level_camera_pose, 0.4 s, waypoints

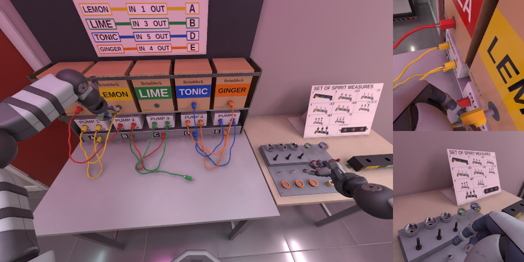R 406 458 270, -37 76 53, 82 0 57, 17, tips 13 18 104, 13 60 106, 5 36 62, -8 34 55. L -371 407 524, 36 63 69, 81 -58 11, 6, tips 14 -27 104, 14 -52 106, 6 -38 53, -9 -37 46. Base. Head 0 45. Camera 648, 0 71 71, 100 0 0
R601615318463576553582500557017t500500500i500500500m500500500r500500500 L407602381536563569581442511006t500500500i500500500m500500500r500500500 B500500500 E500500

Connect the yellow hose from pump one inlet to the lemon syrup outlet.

L407602383533559574580441511000t501485495i502516494m500500499
